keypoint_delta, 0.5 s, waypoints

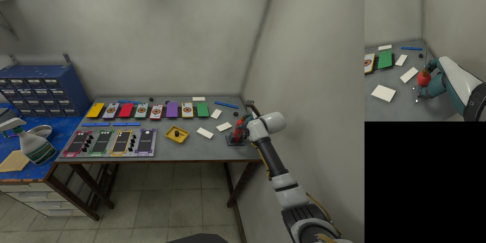R 296 550 564, -43 84 33, 61 0 79, 41, tips 15 18 124, 24 75 125, 6 74 125, -10 41 64, -22 40 57. Base. Head -13 42. Camera 682, 0 69 73, 100 0 0

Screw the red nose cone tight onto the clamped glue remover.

R507500509506499497470499470t502527493i499488498m500488496r500499500l501499499 B500500500
